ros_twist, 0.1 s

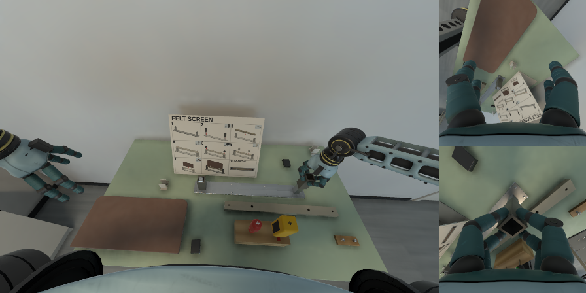R 416 -338 143, -1 1 -100, -71 -70 0, 10, tips 19 -14 129, 19 13 129, -19 12 129, -19 -13 129. L 302 429 312, 11 -14 -98, 82 58 0, 112, tips 19 66 131, 19 -66 131, -19 -66 131, -19 66 131. Base. Camera 128 4 679, 63 3 -78, 5 -100 0

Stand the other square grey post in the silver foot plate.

right_twist: {linear: {x: 0.002, y: -0.001, z: -0.135}, angular: {x: 0.00, y: 0.00, z: 0.00}}
right_gripper: {position: 0.000}
right_thumb: {thumb_x: -0.012, thumb_y: 0.000, thumb_z: -0.010}
right_index: {index_x: 0.000, index_y: 0.000, index_z: 0.000}
right_middle: {middle_x: 0.000, middle_y: 0.000, middle_z: 0.000}
right_ring: {ring_x: 0.000, ring_y: 0.000, ring_z: 0.000}
left_twist: {linear: {x: 0.000, y: 0.000, z: 0.000}, angular: {x: 0.00, y: 0.00, z: 0.00}}
left_gripper: {position: 0.112}
left_thumb: {thumb_x: 0.000, thumb_y: 0.000, thumb_z: 0.000}
left_index: {index_x: 0.000, index_y: 0.000, index_z: 0.000}
left_middle: {middle_x: 0.000, middle_y: 0.000, middle_z: 0.000}
left_ring: {ring_x: 0.000, ring_y: 0.000, ring_z: 0.000}
cmd_vel: {linear: {x: 0.000, y: 0.000}, angular: {z: 0.00}}
